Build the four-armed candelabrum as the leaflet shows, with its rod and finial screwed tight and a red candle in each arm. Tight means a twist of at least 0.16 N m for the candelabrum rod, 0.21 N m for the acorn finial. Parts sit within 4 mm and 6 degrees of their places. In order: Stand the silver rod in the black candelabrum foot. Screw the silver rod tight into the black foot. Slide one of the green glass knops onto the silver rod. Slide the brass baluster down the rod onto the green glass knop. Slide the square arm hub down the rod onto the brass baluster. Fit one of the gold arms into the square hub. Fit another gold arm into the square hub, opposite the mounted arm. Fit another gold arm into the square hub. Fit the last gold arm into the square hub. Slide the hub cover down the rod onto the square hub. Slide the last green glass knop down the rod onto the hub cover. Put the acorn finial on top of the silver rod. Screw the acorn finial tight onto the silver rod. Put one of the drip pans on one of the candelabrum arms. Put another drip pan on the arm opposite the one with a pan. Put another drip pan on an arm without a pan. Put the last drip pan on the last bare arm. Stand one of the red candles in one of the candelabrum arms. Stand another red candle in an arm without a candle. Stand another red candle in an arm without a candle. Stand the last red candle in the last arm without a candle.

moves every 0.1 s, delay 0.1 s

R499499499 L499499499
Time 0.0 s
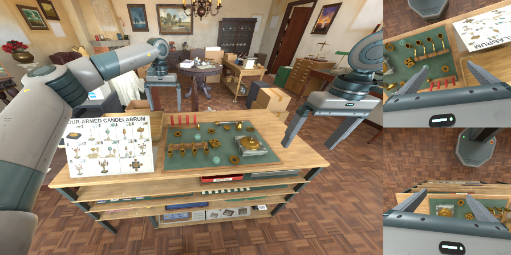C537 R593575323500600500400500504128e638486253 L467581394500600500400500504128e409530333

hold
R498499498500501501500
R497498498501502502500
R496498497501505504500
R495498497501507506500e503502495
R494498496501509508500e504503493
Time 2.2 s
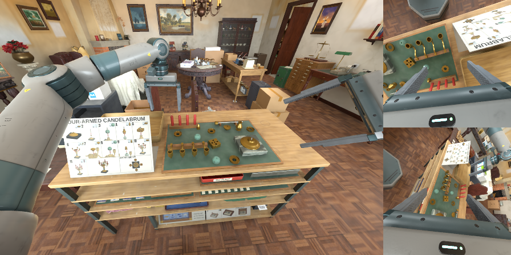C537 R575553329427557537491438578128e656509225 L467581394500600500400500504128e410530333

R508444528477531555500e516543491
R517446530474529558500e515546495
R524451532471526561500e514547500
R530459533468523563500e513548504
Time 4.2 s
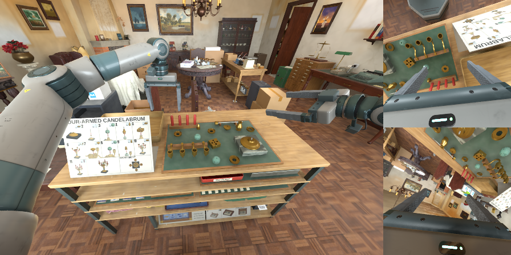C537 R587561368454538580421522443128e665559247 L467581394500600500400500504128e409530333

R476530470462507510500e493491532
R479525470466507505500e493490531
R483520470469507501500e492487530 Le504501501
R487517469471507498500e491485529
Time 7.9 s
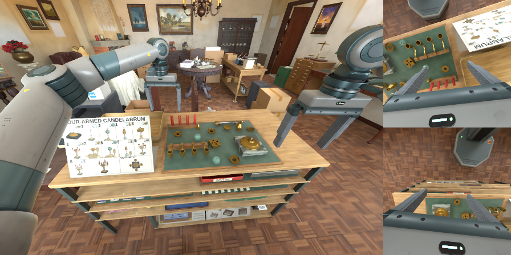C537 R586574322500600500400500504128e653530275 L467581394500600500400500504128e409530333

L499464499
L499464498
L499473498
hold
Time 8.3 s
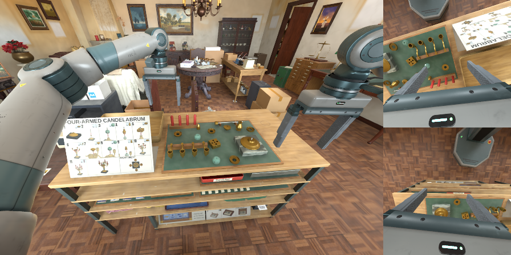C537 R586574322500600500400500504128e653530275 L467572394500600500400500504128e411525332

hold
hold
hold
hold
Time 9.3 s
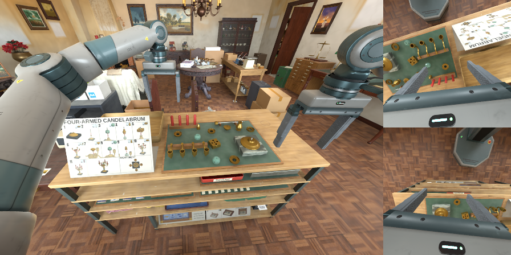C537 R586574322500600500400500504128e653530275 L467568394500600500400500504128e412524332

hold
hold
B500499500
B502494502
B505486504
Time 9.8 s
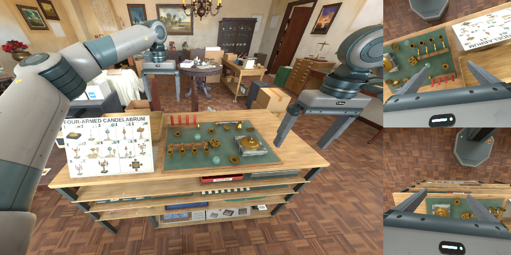C537 R586574322500600500400500504128e653530275 L466568394500600500400500504128e412523332

B508477506
R503501500499500500500 B511469508
R503501500 B514462511
B516456513
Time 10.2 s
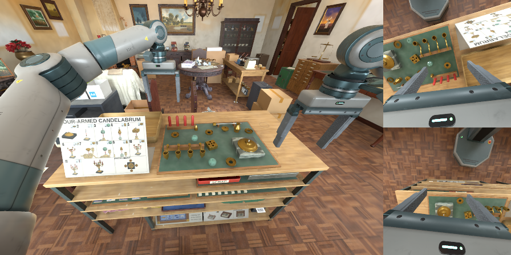C537 R586573323500600500400500504128e654530276 L467568394500600500400500504128e413524332

B518450514
B520445515
B522441517
B523437518
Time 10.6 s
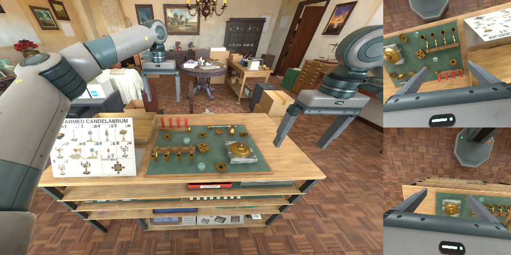C537 R586573323500600500400500504128e650530274 L467568394500600500400500504128e410524332

B524434518
B525432519
B526431519
B525431519
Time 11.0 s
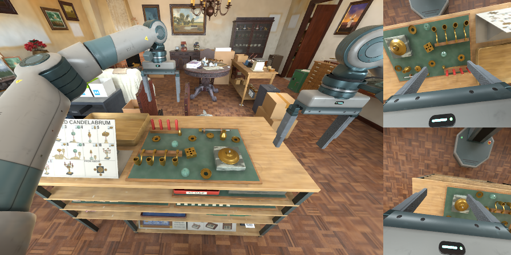C537 R586574323500600500400500504128e649530274 L467568394500600500400500504128e409524332

L499500499 B525433519
B524435519
B523438518
B521442516
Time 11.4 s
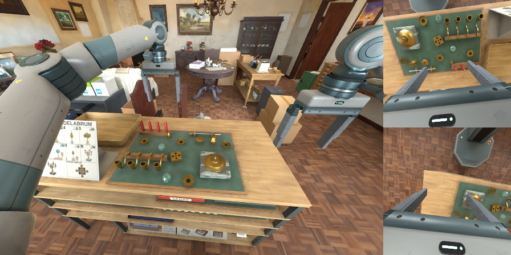C537 R586574322500600500400500504128e649530274 L466568394499600500400500504128e409524331

B519447515
B517453513
B515459512
B513465510
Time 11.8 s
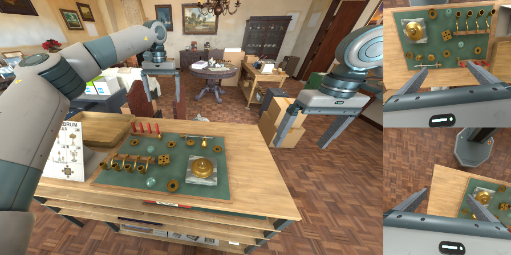C537 R585574322500600500400500504128e650530275 L466568394499600500400499504128e409524331

B510473508
B507481505
B504489503
hold
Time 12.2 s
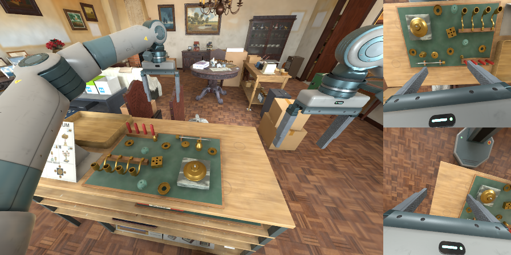C537 R585574322500600499400500504128e651530275 L466568393499600500400499504128e410524331

hold
hold
hold
hold
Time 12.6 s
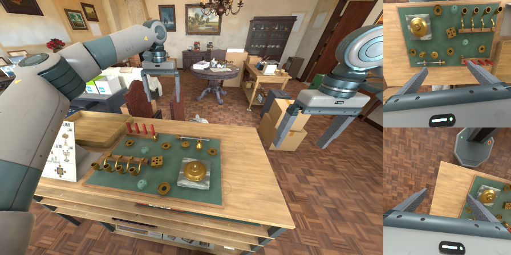C537 R586573322500600500400500504128e653530276 L466568394500600500400500504128e412524332

hold
hold
hold
R486510513495509502460 L484501481500496500500e477493490
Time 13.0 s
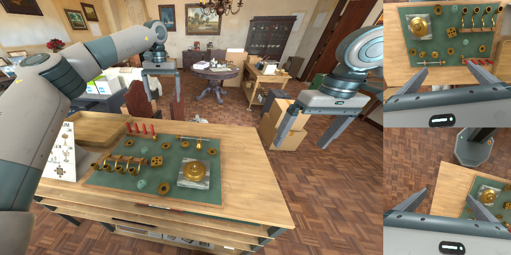C537 R586574322500600500400500504128e652530276 L467568394499600500400500504128e412524332

R475521528491517504460 L470503464500493500500e454492481
R465530541487524506460 L458504450500490500500
R461532545486526507460 L453506446500489499500
R461533545486527507460 L453506444499488499500
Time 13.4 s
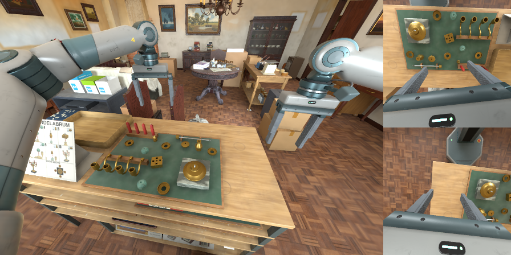C537 R578580332494599490403497522073e648531284 L458570383499600501400499496128e400521327

R462534545486528507472 L454505443499488499500
R462534545486528507500 L455504442499489500500
R462534545486528507500 L455504442499489500500e447508462
R461534546487528508500 L455505443499489500500e450507459
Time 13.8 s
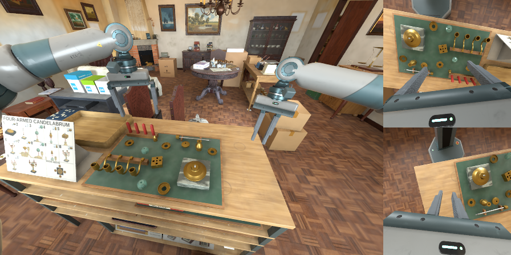C537 R566591347481595476415496552030e638535299 L443571365500600501401500483128e379523316

R461534546488527509500 L455506444499488500500e452509457
R461534547490527510500 L455505444499488499500e454511455
R462533547491527512500 L455505443499488500500e456514453
R462533547493528513500 L455504443499489500500e458516451
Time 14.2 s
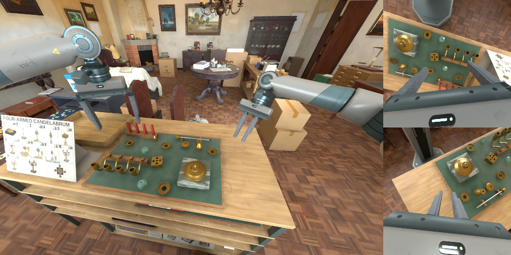C537 R554603362464589471435498576030e628543310 L429574347500600501404500470128e363526301

R462533547495528515500 L455505443499489500500e462516449
R462533548496528515500 L455505444499489500500
R462533548496528516500 L458505446499489500500
R462533549497528516500e482537511 L470503461498492500500
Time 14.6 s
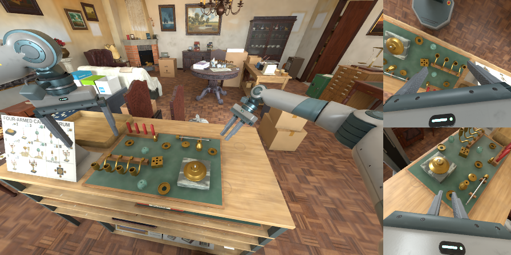C537 R541614378442579479462496592030e621554316 L414576329500600501409501459128e349531283

R462533549497528516500 L483501478
R463533549497528516500
R465533548496528516500
R471534541497524514500
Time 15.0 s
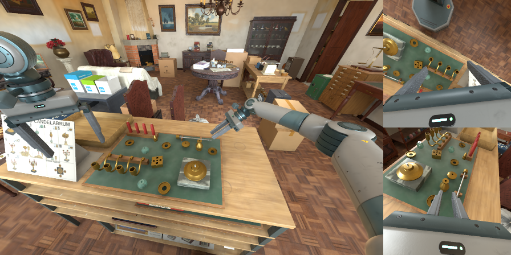C537 R528625394426567496492497600030e615566320 L408576322500600500411500454128e343535274

R477532531498519511500 L501499498
R487524518
R493512509500506503500
hold
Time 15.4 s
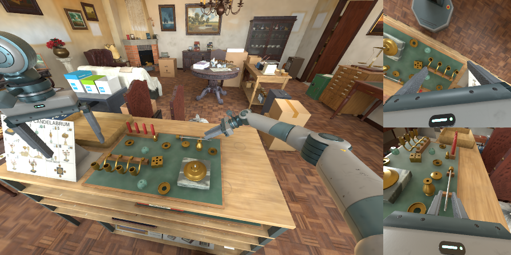C537 R521635404419558509512500599030e610578321 L408576322500600500411500454128e343535273

R500500500
hold
hold
hold
hold
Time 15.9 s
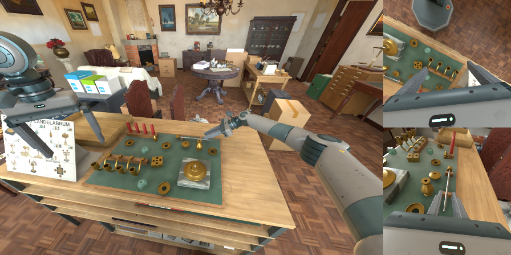C537 R521635405419558511513500599030e609579321 L408576322500600500411500454128e343535274

R502499498 L502499499
R503499498 L503499499
hold
hold
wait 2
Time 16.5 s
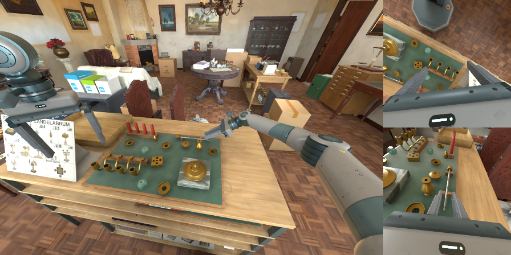C537 R521635405419558511513500599030e610579321 L408576322500600500411500454128e343535274

R500509499500501500500
R500520499500502500500
R499525498
R500521498e493512499
R500513498e493508501
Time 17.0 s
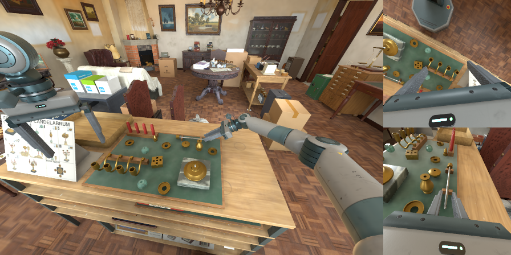C537 R521640405419558512515500599030e609582320 L408576322500600500411500454128e343535274

Re495503501
hold
R501499499501500500470
hold
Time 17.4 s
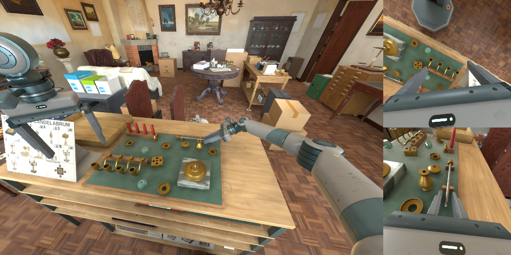C537 R521644405419558512515500599030e608584320 L408576322500600500411500454128e343535274

hold
hold
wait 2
R500485499
R500471498500498499500
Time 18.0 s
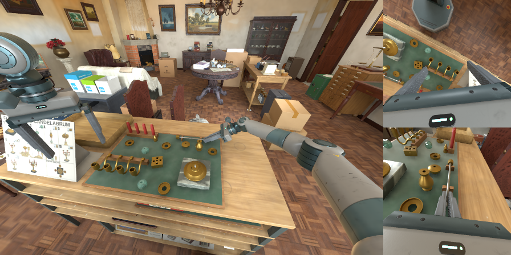C537 R521644405419558512515500599007e608584320 L408576322500600500411500454128e343535274

R499457493502489495500
R498454485504479490500
R496453479506468485500e467454524
R495453476507462481500e455448526
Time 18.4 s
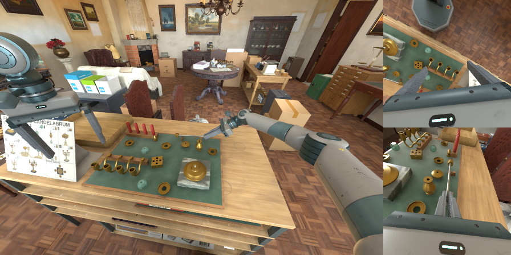C537 R521634403422562505505497600007e607576322 L408576322500600500411500454128e343535274

R495452474508458479500e445446527
R495452474509457479500e443448521
R496452473511457480500
R496451474512457481500
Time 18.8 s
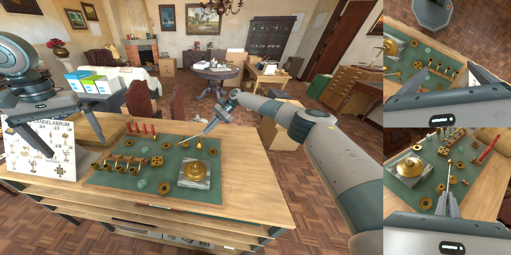C537 R519619395442579480459493591007e593558330 L408576322500600500411500454128e343535274

R497451474515458483500
R496452474517458486500
R496452475519458489500e491455496
R496452476520457491500e498455492
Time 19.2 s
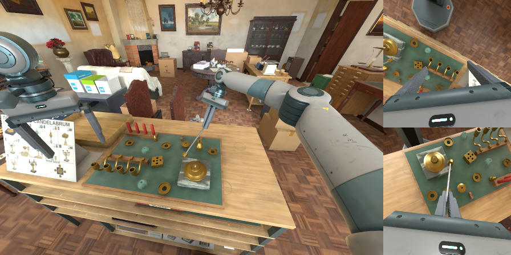C537 R518606388470591473424494564007e582542332 L408576322500600500411500454128e344535274

R496452476521457493500e505457490
R495454476522457496500e512461488
R493458474522457499500e520468486
R492463472521458501500e526475485
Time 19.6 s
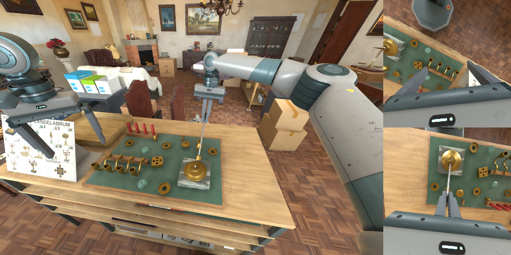C537 R516589380493599490401494512007e585527329 L408576322500600500411500454128e344535274

R491469468521458504500e533485485
R489475464520458507500e538494485
R487482459519457511500e544506485
R486488456518457513500e547516485
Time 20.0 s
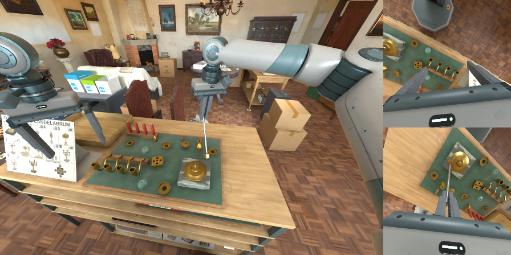C537 R513578371489599513407495462007e596520323 L408576322500600500411500454128e344535274

R485493453517456515500e549526485
R484496452516456517500e545533486
R484498452515458516500
R486501456513462515500
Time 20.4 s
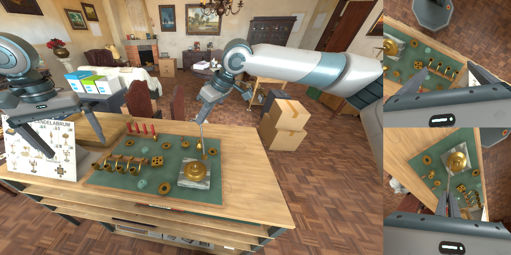C537 R508575358469592522433495426007e612526318 L408576322500600500411500454128e343535274

R490507467509473511500
R494512480505484507500
R498511491
R500506496500497501500
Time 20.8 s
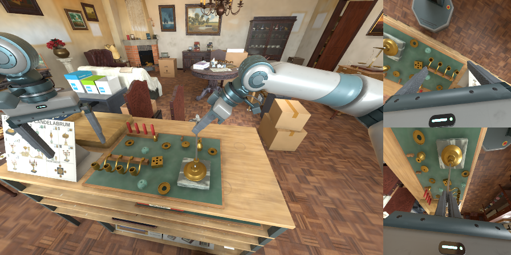C537 R503577345446582518469500405007e621537315 L408576322500600500411500454128e343535274

hold
hold
R501499499
hold
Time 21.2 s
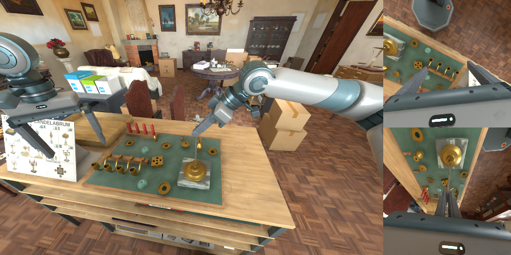C537 R503579344445582516472500404007e622539315 L408576322500600500411500454128e343535274

hold
R501501500
R500502501
hold
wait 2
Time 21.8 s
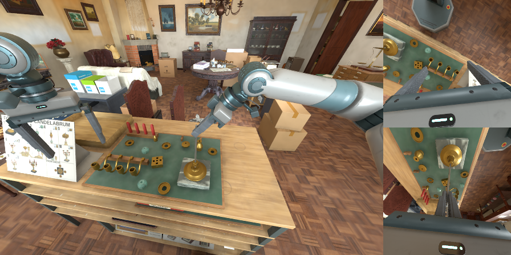C537 R502580344445582516472500404007e621540315 L408576322500600500411500454128e343535274

hold
R502502499
R502505499
R502508499
R502509498
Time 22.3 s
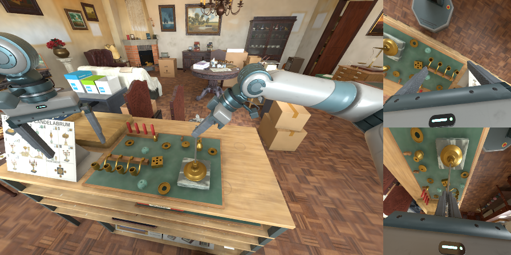C537 R503581345445582516472500404007e622540315 L408576322500600500411500454128e343535274

R501506498
hold
hold
hold
R501502500500500500515
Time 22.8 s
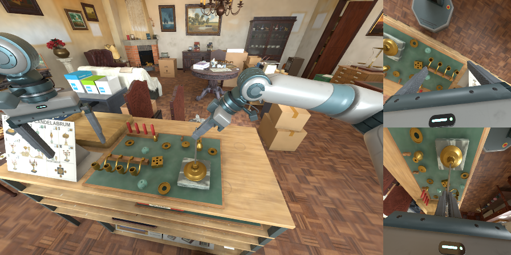C537 R503583345445582516472500404007e622542315 L408576322500600500411500454128e343535274

R501502500500500500514
hold
hold
R501500498502492496500
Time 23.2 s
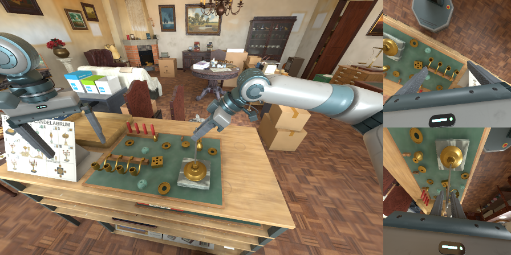C537 R503583345445582516472500404021e622542315 L408576322500600500411500454128e343535274

R502501497505478490500
R502503497507464484500
R501504497508456480500e464487520
R502504497509454479500
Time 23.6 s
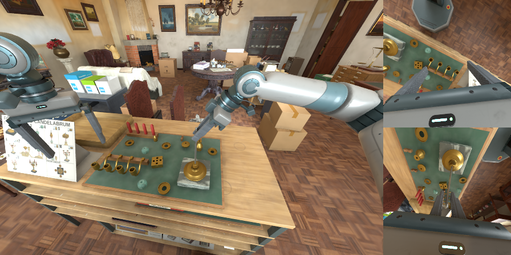C537 R503584345448585512485505401021e618541318 L408576322500600500411500454128e343535274

R502504496509453478500
R503504496509453479500
R504504497509453478500
R504504498510453479500e455483514
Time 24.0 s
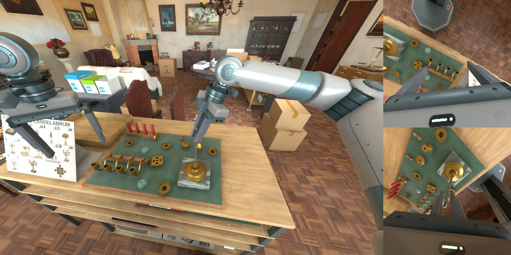C537 R503585344470595497545511411021e604536324 L408576322500600500411500454128e343535274

R504504498510453479500e455483512
R503502499508461482500e464484508
R503501499505476488500
hold
